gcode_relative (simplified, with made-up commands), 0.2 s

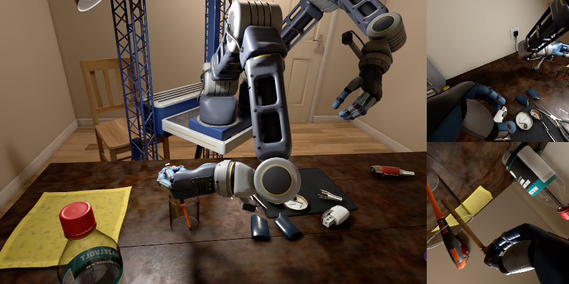R 403 -558 165, -96 27 -13, -25 -96 -12, 4, tips 13 32 105, 19 48 105, 6 48 105, -9 37 47. L 620 -199 263, -50 -28 -82, -68 71 18, 30, tips 12 -18 105, 20 -60 106, 5 -60 105, -9 -34 55. Camera 724 -838 452, -54 71 -45, 78 62 3

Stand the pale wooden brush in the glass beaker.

T1 G91 G1 X-0.3 Y0.1 Z-23.0 A0.0 B0.0 C0.0 S0.0
T2 G91 G1 X0.0 Y0.0 Z0.0 A0.0 B0.0 C0.0 S29.8
